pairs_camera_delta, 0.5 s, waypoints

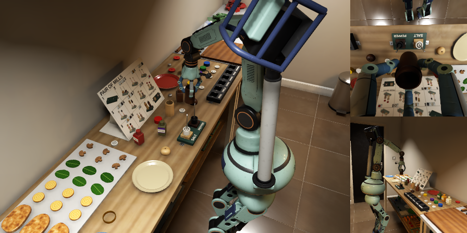R 74 -122 1479, 0 79 62, -84 34 -43, 46, tips 0 -31 146, 26 15 146, -27 16 146. Base. Camera 1088, -1 -78 -63

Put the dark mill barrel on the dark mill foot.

position x=+27 y=+45 z=+90 rotation rx=+1.0 ry=-0.6 rz=-0.9 grip=-15 thumb thumb_x=+0 thumb_y=+15 thumb_z=-5 index index_x=-19 index_y=-12 index_z=-8 middle middle_x=+19 middle_y=-11 middle_z=-8 | base forward=+0 left=+0 turn_left=+0.0
